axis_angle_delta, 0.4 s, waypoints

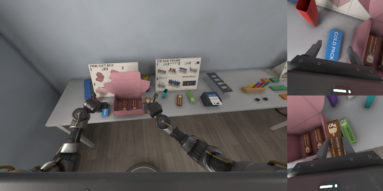R 573 -35 963, 65 13 -75, 0 -99 -17, 46. L 584 324 927, 52 6 -85, 12 -99 0, 82. Base. Head 0 50. Camera 127 0 1619, 64 0 -77, 0 -100 0

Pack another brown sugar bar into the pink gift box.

right position: 1.5 9.7 3.1; rotation: -0.34 0.73 0.59 10.6; gripper: 4.0
left position: 0.0 -0.1 0.0
base: 0.0 0.0 0.0
head: -0.1 0.0
